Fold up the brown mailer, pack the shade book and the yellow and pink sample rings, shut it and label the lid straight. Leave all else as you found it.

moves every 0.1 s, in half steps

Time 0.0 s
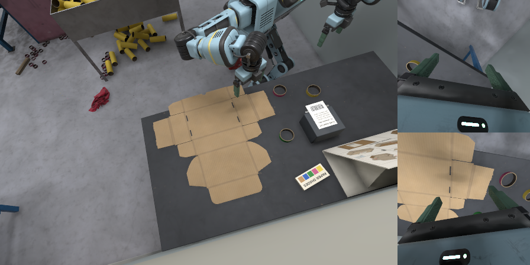C565 R531689383499600500581501559110e471663423 L629697449501600501581499559110e695652484

hold
R500496500 L500496500
R500486500e500494496 L500486500e498502500
R500472500e502484496 L500470500e496498498
R500458500e502478494 L500458500e494488500
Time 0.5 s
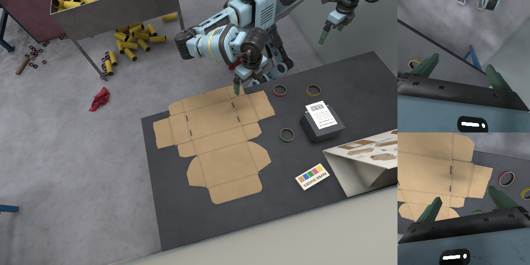C565 R531685383499600500581501559110e471661422 L629693449501600500581499559110e695652484

R500462502e502478494 L500462500e494484500
R500472500e500478500 L500472500e496484502
R500474500e498476502 L500474500e496482502
R500472500498500498500e498474502 L500474500e496480504
R500470500e500474500 L500470500498500498500e496476504
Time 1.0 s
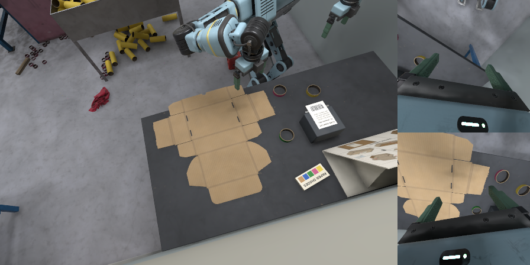C565 R531676383500600499581501559110e472654422 L629684449501600500581499559110e694647484

R500470500500500500500e500474500 L500470500e496476504
R500472500e500472498 L500472500500500500500e496476504
R500468500e500470500 L500470500e496474504
R500468500e500470500 L500468500e496472504
R500472500e500470500 L500470500e496474504
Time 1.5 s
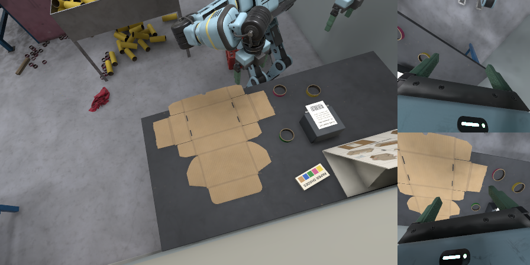C565 R531668384500600499581501559110e472647422 L629676449501600500581499559110e693640485

R500470500e500470500 L500470500e496472504
R500470500e498468502 L500470500e496472504
R500468500e498466502 L500468500e496472504
R500468500e498464502 L500468500e496470506
R500466500e498462502 L500468500e494468506
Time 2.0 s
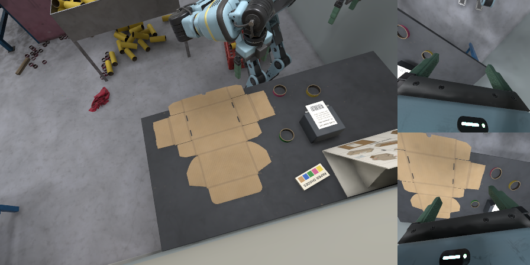C565 R530659384500600499581501559110e472638422 L628667449501600500581499559110e692632486

R500468500e498460504 L500470500e494470508
R502470500e496458504 L500470500e494470508
R502478500e496458506 L500478500e495474510
Re496470504 L500490500502500500500e496488508
R500500498502500500500 L500500500
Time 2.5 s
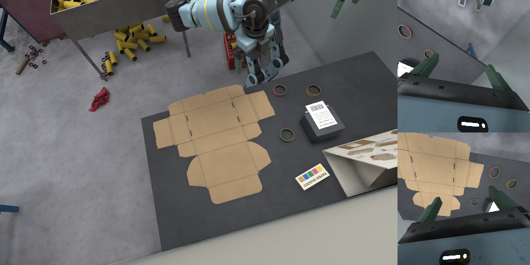C565 R531654384500600500581501559110e471627423 L628662449501600501581499559110e691625488

hold
hold
R500496500498500500500 L500496500
hold
hold
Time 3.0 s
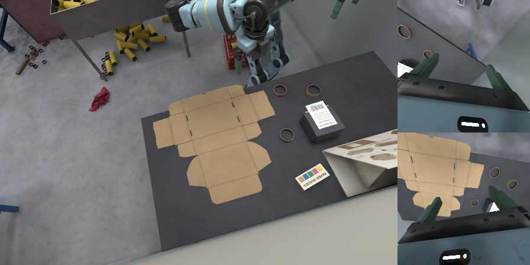C565 R531654383499600500581501559110e471627423 L628662449501600501581499559110e691626488

B500497499
B499494497
B498491496
B498489495
B498486494
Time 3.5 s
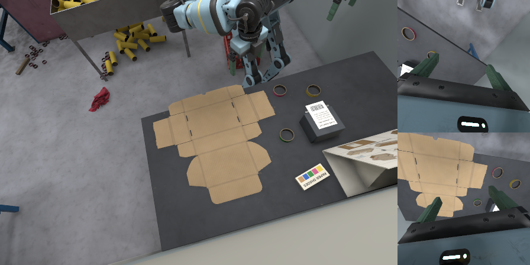C565 R525654382499600500581501558110e467627423 L624662447501600501582499558110e687626486

B497483493
B496481492
B496478490
B496476489
B495474489
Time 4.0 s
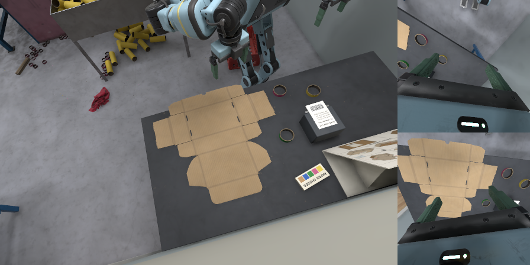C565 R509654379499600500583501555110e454627422 L610662440501600501584499555110e676626477

B495472488
B494470487
B494468486
B494466485
B494465484
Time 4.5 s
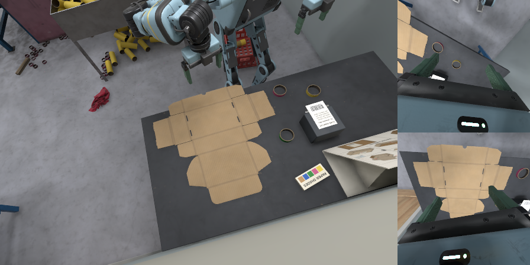C565 R486654375499600500586501551110e433627421 L590662431501600501587499550110e658626465

B493464484
B493463484
B493461484
B492460483
B492460482
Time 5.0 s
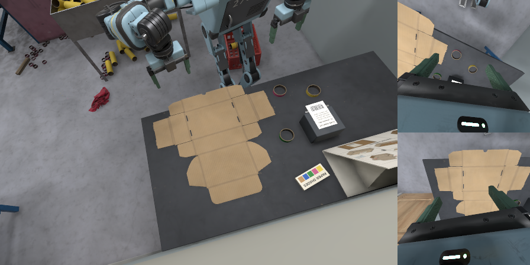C565 R457654373499600500589501545110e408627422 L565662422501600501589499545110e635626452

B493461482
B493461483
B492461483
B492460483
B493460483
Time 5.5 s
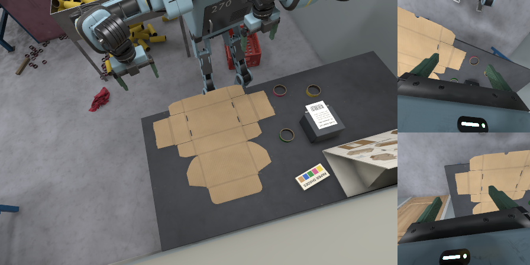C565 R428654372499600500592501539110e382627424 L538662414501600500592499539110e610626439

B493461483
B493463483
B493464484
B493465485
B494466485
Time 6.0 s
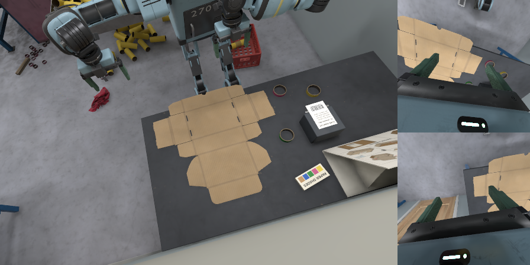C565 R400654373499600500594501534110e357627428 L513662408501600500594499533110e586626429

B494468486
B495470487
B495472488
B495474488
B495476489
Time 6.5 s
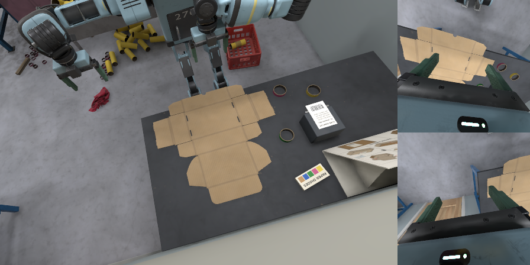C565 R379654375499600500596501529110e338627432 L493662405501600500596499528110e567626421

B496478491
B497481492
B497484493
B498486494
B498488495
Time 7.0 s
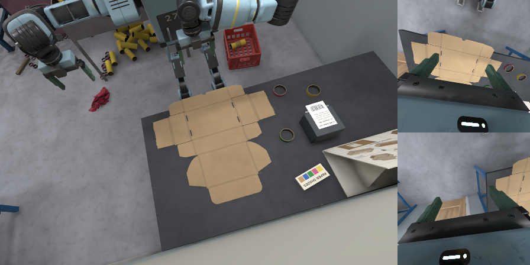C565 R367654376499600500596501527110e326627435 L481662403501600500597499526110e554626417

B498491496
B499494497
hold
hold
hold
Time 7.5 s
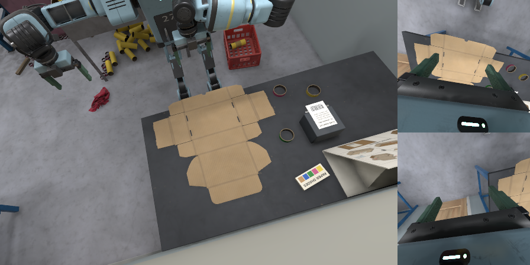C565 R364654377499600500597501526110e323627436 L479662402501600500597499525110e551626416

hold
hold
E503502
E521511
E551527
